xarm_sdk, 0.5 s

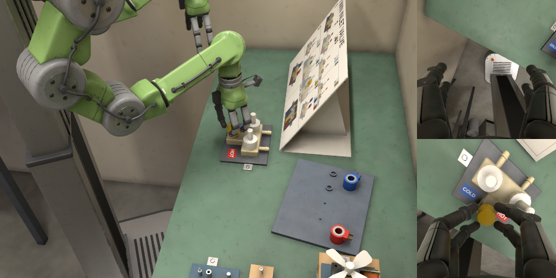R 362 -85 68, 0 0 -100, 22 -97 0, 24, tips 18 -20 147, 18 20 147, -18 20 147, -18 -20 147. L 349 206 190, 0 0 -100, 0 -100 0, 126, tips 18 74 147, 18 -74 147, -18 -74 147, -18 74 147. Base. Camera 136 -987 908, 12 72 -69, 96 -25 -9
right.set_servo_cartesian([362.3, -84.5, 67.7, 180.0, 0.1, 12.9])
right.set_gripper_position(162)
right.move_thumb(18.5, -20.0, 146.7)
right.move_index(18.4, 20.1, 146.7)
right.move_middle(-18.4, 20.3, 146.8)
right.move_ring(-18.4, -19.9, 146.7)
left.set_servo_cartesian([348.8, 205.8, 190.1, -180.0, 0.1, 0.0])
left.set_gripper_position(850)
left.move_thumb(18.4, 74.0, 146.6)
left.move_index(18.4, -74.1, 146.5)
left.move_middle(-18.4, -74.1, 146.5)
left.move_ring(-18.4, 74.1, 146.5)
base.move(0.0, 0.0, 0.0)

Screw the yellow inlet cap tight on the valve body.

right.set_servo_cartesian([361.8, -84.7, 68.1, 180.0, 0.1, 12.6])
right.set_gripper_position(97)
right.move_thumb(18.5, -14.9, 146.7)
right.move_index(18.4, 15.1, 146.7)
right.move_middle(-18.4, 15.3, 146.8)
right.move_ring(-18.4, -14.9, 146.7)
left.set_servo_cartesian([348.9, 205.9, 190.0, -179.9, 0.2, 0.0])
